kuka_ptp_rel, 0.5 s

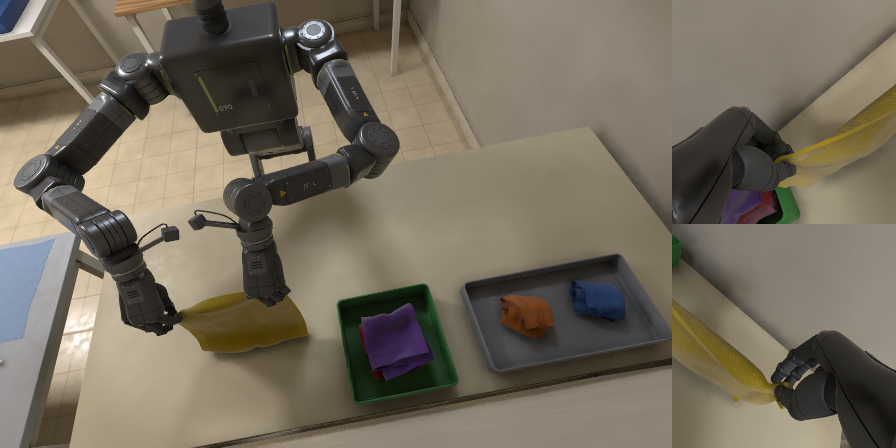R joints 81 41 -73 93 57 -73 44, 584 -182 225, 1 0 -100, 99 13 1, 0, tips 13 44 122, 23 57 126, 4 59 127, -13 50 122, -27 52 109. L joints 79 17 -66 87 44 -89 54, 577 32 244, 0 1 -100, -100 8 0, 0, tips 15 -42 125, 22 -53 126, 2 -49 125, -12 -47 122, -28 -49 109. Torso joints 325. Base. Camera 824 210 910, -50 -2 -87, 14 99 -10

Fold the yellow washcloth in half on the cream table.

R: PTP_REL {A1 -2.89, A2 4.37, A3 -2.32, A4 8.97, A5 -3.22, A6 1.06, A7 6.08}
L: PTP_REL {A1 -4.34, A2 2.68, A3 -1.34, A4 9.15, A5 -2.73, A6 -1.90, A7 5.39}
